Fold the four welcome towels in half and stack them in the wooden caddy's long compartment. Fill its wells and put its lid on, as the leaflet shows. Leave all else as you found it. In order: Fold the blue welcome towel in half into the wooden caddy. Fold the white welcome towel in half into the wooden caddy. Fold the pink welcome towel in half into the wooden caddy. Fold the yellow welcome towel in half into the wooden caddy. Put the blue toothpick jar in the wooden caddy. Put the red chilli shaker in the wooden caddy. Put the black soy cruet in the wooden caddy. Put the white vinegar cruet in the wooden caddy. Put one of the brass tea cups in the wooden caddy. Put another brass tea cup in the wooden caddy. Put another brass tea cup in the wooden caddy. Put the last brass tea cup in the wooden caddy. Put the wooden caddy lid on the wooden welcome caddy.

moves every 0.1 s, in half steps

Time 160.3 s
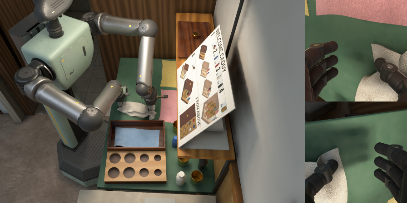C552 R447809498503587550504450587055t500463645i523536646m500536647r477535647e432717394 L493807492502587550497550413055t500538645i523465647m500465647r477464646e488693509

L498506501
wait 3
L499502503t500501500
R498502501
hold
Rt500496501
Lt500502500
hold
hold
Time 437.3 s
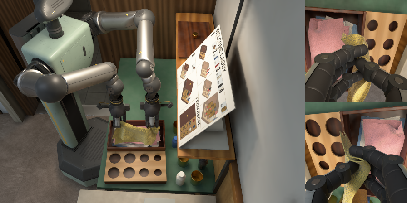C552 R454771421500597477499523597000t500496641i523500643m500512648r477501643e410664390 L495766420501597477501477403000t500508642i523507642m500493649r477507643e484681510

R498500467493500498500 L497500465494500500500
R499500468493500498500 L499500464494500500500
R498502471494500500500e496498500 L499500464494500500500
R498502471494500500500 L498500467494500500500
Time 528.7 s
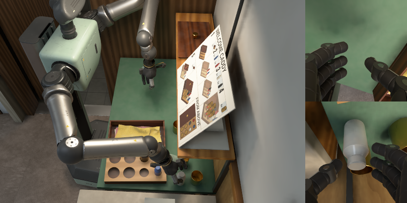C552 R527795370547588497507500600039t500471645i523531647m500528647r477531647e423708356 L491774494500600500532500405026t500522645i523479647m500479647r477479646e493679564

Rt500507500m500495500
Rt500505500m500495500
Rm500495500
Rm500495500
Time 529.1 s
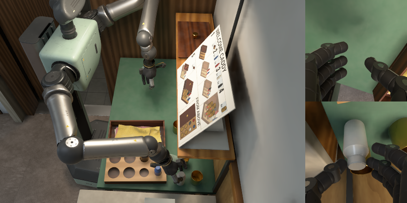C552 R527795370547588497507500600027t500478645i523531647m500523647r477531647e423708356 L491774494500600500532500405026t500522645i523479647m500479647r477479646e493679564

Rt500502500m500494499
Rt500503500m500494499
Rt500504500m500494499
Rt500505499
Rt500506499
Rt500506498
R496492501
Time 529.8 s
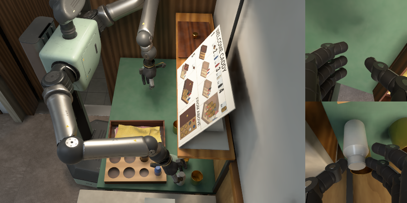C552 R527795370547588496507500600024t500479645i523531647m500521647r477531647e423708356 L491774494500600500532500405026t500522645i523479647m500479647r477479646e493679564

R494484502
R493474503
R488468502
R483462500500498500500
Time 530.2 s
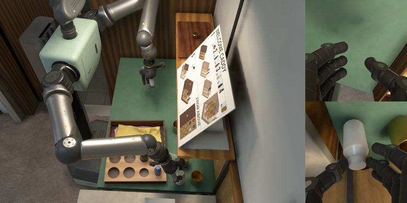C552 R525791370547588496507500600024t500479645i523531647m500521648r477531647e421707355 L491774494500600500532500405026t500522645i523479647m500479647r477479646e493679564

R478462498500496500500
R474464495500494500500
R470466490500492500500
R467470487500492500500
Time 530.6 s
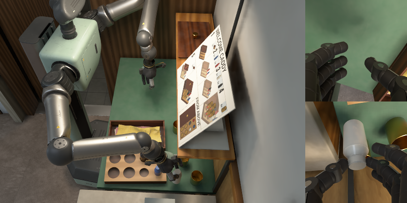C552 R520783368547588499503500600024t500479645i523531647m500521648r477531647e415705353 L491774494500600500532500405026t500522645i523479647m500479647r477479646e493679564

R465476487500492500500
R464482490500492500500
R460486491500490500500
R460490490500488500500
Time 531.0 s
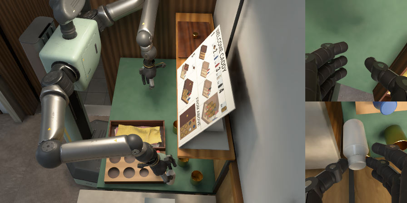C552 R513780365547588502496500600024t500479645i523531647m500521648r477531647e406706351 L491774494500600500532500405026t500522645i523479647m500479647r477479646e493679564

R458492490500488500500
R457492493500490500500
R456492495500490500500
R457494499500488500500
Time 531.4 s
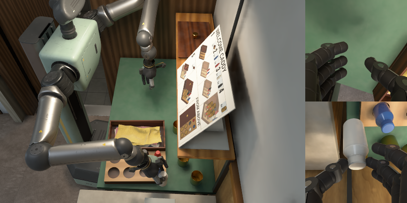C552 R504779363547588506488500599024t500479645i523531647m500521648r477531647e396708350 L491774494500600500532500405026t500522645i523479647m500479647r477479646e493679564

R458496507500488500500
R460498513500490500500
R461498517500490500500
R462498523500488500500
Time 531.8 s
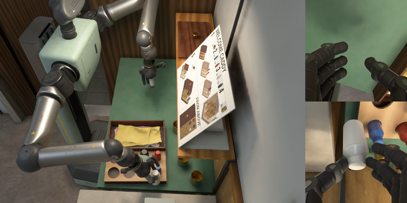C552 R495779365546588510480500598024t500479645i523531647m500521648r477531647e388711349 L491774494500600500532500405026t500522645i523479647m500479647r477479646e493679564

R460500526500488500500
R463502527500488500500
R466502528500488500500
R471502530500488500500
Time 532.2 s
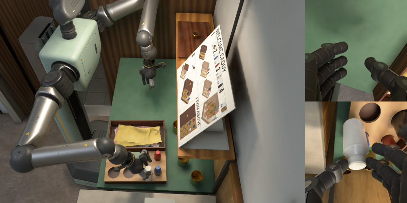C552 R487780370545588514471500596024t500479645i523531647m500522648r477531647e381713350 L491774494500600500532500405026t500522645i523479647m500479647r477479646e493679564

R476506528500490500500
R482510526500490500500
R488514524500490500500
R491512522500492500500
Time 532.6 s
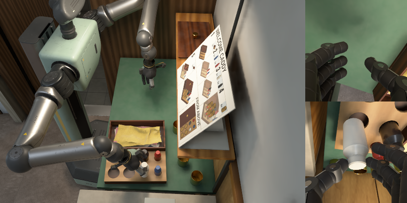C552 R483782376544588518463500593024t500479645i523531647m500522648r477531647e379714350 L491774494500600500532500405026t500522645i523479647m500479647r477479646e493679564

R493508515500496500500
R497504510
R498500505
hold
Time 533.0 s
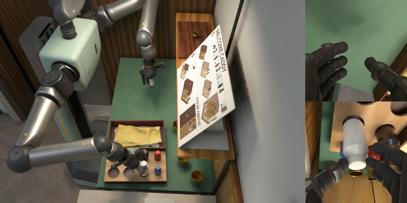C552 R483784378543588518462500592024t500479645i523531647m500522648r477531647e379714350 L491774494500600500532500405026t500522645i523479647m500479647r477479646e493679564

hold
hold
R496498501
R496500501
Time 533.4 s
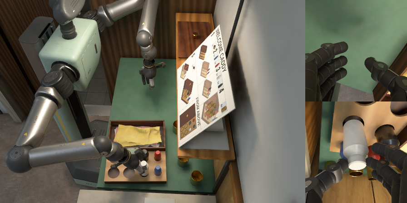C552 R482784378543588519462499592024t500479645i523531647m500521648r477531647e378714350 L491774494500600500532500405026t500522645i523479647m500479647r477479646e493679564

R496504501
R496504501
R496504501
R499506503
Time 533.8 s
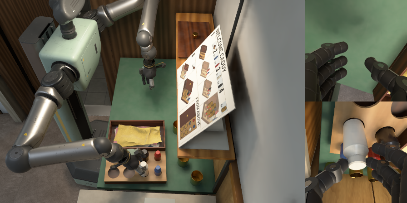C552 R482785377543588519462499592024t500479645i523531647m500522648r477531647e378714350 L491774494500600500532500405026t500522645i523479647m500479647r477479646e493679564

R499508503
R499506503
R499506503
R498506501
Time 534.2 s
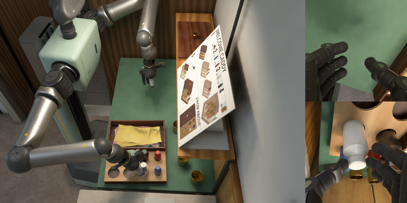C552 R482788378543588519462499592024t500479645i523531647m500522648r477531647e378714350 L491774494500600500532500405026t500522645i523479647m500479647r477479646e493679564

R498506501
R499506503
R499506503
R499508503
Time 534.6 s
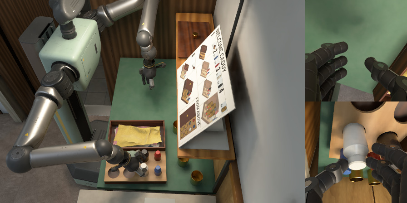C552 R482790377543588519462499592024t500479645i523531647m500522648r477531647e379714350 L491774494500600500532500405026t500522645i523479647m500479647r477479646e493679564

R497508503
R497506503
R498506501
R498506501
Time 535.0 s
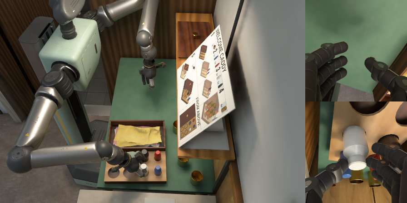C552 R482792377543588519462499592024t500480645i523531647m500521648r477531647e379714350 L491774494500600500532500405026t500522645i523479647m500479647r477479646e493679564

R497496503
hold
hold
hold
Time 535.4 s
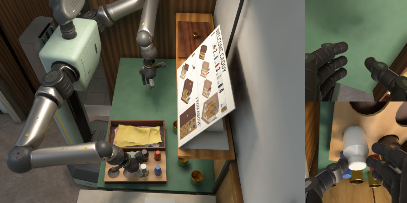C552 R482792377543588519462499592024t500480645i523531647m500522648r477531647e379714350 L491774494500600500532500405026t500522645i523479647m500479647r477479646e493679564

R499496503
hold
Rt500492500i500501500m500505500r500501500
Rt500493500
Rt500493499
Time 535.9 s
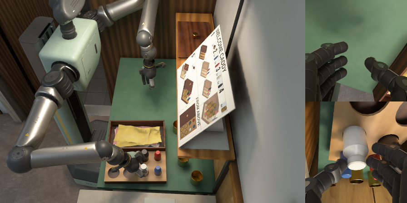C552 R482791377543588519462499592031t500476645i523532647m500524648r477532647e379714350 L491774494500600500532500405026t500522645i523479647m500479647r477479646e493679564

Rt500493499i500501500m500505500r500501500
Rt500492500m500504500
Rt500494500m500504499
Rt500497501m500504499
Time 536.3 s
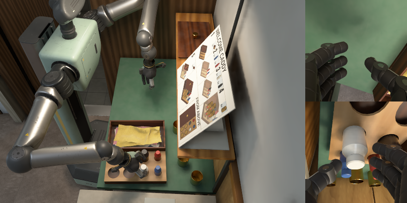C552 R482791377543588519462499592043t500468645i523533647m500529648r477532647e379714350 L491774494500600500532500405026t500522645i523479647m500479647r477479646e493679564

Rm500504499
hold
hold
R496488501t500497500i500501500m500502500r500501500
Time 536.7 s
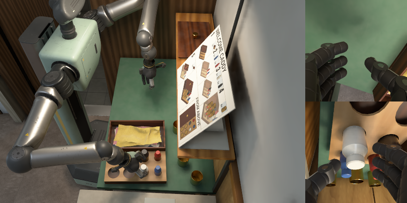C552 R482791377543588519462499592047t500467645i523533647m500533647r477533647e379714350 L491774494500600500532500405026t500522645i523479647m500479647r477479646e493679564

R496474501t500494500i500505500m500505500r500505500
R496460501t500490500i500508500m500508500r500508500
R497454503t500488500i500511500m500511500r500511500
R498462507500502500500m500508500
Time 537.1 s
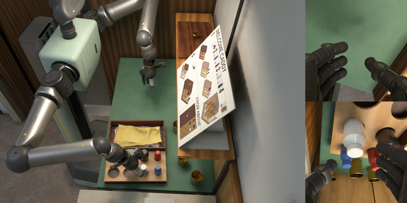C552 R482784377544588518462500592062t500460645i523539647m500539647r477539647e378714350 L491774494500600500532500405026t500522645i523479647m500479647r477479646e493679564

R503474514499504498500
R514482525501504497500
R521486539501506497500
R529490553499506498500
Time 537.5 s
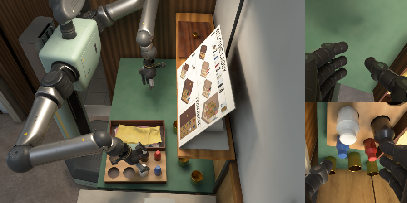C552 R484780382546587517465500594072t500454645i523544647m500544647r477544647e380713350 L491774494500600500532500405026t500522645i523479647m500479647r477479646e493679564

R535490564499506498500
R539490569501506497500
R541492570501508497500
R539496569501508497500
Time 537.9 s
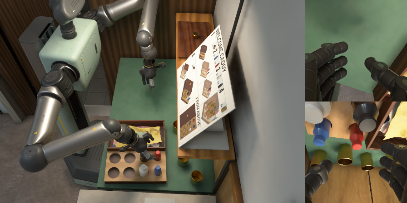C552 R493779396548587515470500595072t500454645i523544647m500544647r477544647e394710350 L491774494500600500532500405026t500522645i523479647m500479647r477479646e493679564

R535498566500506496500e571478507
R533498558500506496500e568478511
R531498555500506496500e566490511
R529502555501506497500e567496513
